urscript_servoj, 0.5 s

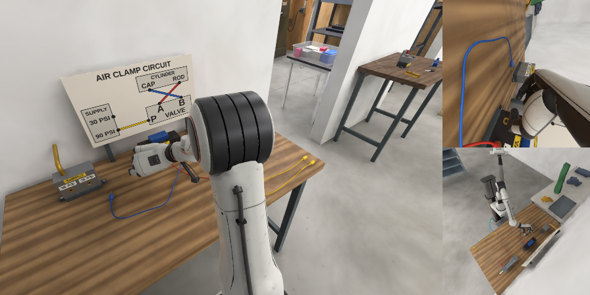R joints 17 18 118 -72 -53 -1, 708 -20 955, 81 -8 -58, 10 100 -1, 12, tips 24 43 155, 25 91 157, 9 62 105, -14 57 94, -31 56 83. Torso joints 480. Base. Camera 11 106 1558, 63 -45 -63, -58 -81 0
servoj([0.2944, 0.3097, 2.0622, -1.2618, -0.9297, -0.0161])
rq_move(233)
set_thumb([0.024, 0.043, 0.155])
set_index([0.025, 0.091, 0.157])
set_middle([0.009, 0.062, 0.105])
set_ring([-0.014, 0.057, 0.094])
set_little([-0.031, 0.056, 0.083])
set_torso([0.480])
set_base([0.000, 0.000, 0.0000])

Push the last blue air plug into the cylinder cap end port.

servoj([-0.0063, 0.2226, 2.2154, -0.8463, -0.6510, -0.3356])
rq_move(232)
set_middle([0.008, 0.062, 0.105])
set_little([-0.030, 0.056, 0.085])
set_base([0.000, 0.000, 0.0001])
